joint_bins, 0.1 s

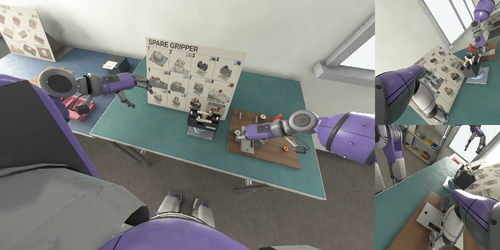R joints 81 58 -109 98 113 -38 -74, 355 -193 860, 0 -4 -100, -3 100 -4, 37, tips 15 11 113, 15 82 113, 6 44 74, -10 40 66. L joints -12 47 25 126 83 -58 -32, 355 274 1027, 26 -23 -94, -71 61 -35, 74, tips 15 -2 125, 21 -91 126, 4 -92 125, -13 -92 122. Torso joints 524. Base. Head 15 61. Camera 85 17 1402, 47 13 -87, 26 -97 0

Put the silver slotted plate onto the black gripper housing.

128 128 128 127 128 128 128 79 129 130 126 129 126 126 128 128 128 128 128 128 128 128 128 128 128 128 128 197 128 128 128 128 128 128 128 128 128 128 128 128 128 128 128 128 128 128
